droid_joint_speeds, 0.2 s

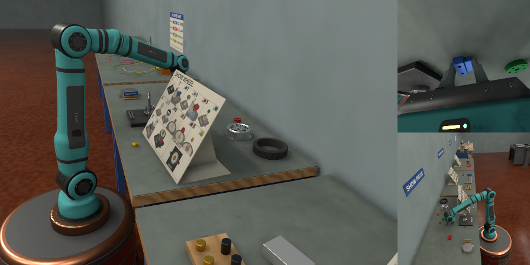R joints -44 0 110 -21 84 127, 495 314 20, 9 -41 -91, 98 21 0, 38. Base. Camera 583 -1157 535, 0 92 -40, 100 1 4

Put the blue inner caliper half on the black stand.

[0.00, -0.02, -0.06, 0.00, 0.08, -0.03, 0.75, 0.000, 0.000, 0.00]
